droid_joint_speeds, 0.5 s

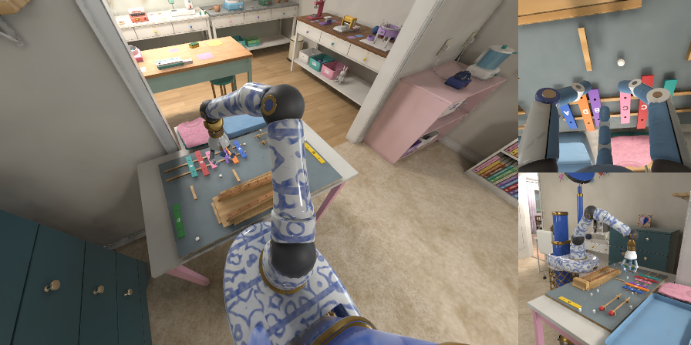R joints 27 44 43 90 -33 61 -28, 565 18 101, -2 -1 -100, 59 81 -2, 46, tips 0 -31 147, 27 15 147, -27 16 147. Torso joints 464. Base. Camera 6 117 720, 53 -27 -80, -46 -89 0

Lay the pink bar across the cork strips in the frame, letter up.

[-0.35, 0.57, 0.08, -0.88, -0.24, 0.35, -1.07, 0.67, 0.000, 0.000, 0.000, 0.000, 0.000, 0.000, 0.000, 0.000, 0.000, 0.000, 0.000, 0.000, 0.000]
